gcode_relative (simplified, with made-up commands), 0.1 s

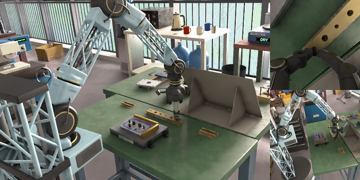R 665 -205 54, 4 2 -100, 87 50 4, 6, tips 0 -17 176, 30 120 161, 0 13 178, -30 123 158. Camera -524 -843 767, 74 56 -38, 57 -82 -9

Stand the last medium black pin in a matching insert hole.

G91 G1 X0.0 Y0.0 Z4.6 A0.0 B0.0 C0.0 S0.0
M100 (index) 0.0 -2.7 2.6
M100 (middle) 0.0 1.2 1.0
M100 (ring) 0.0 -1.6 1.6
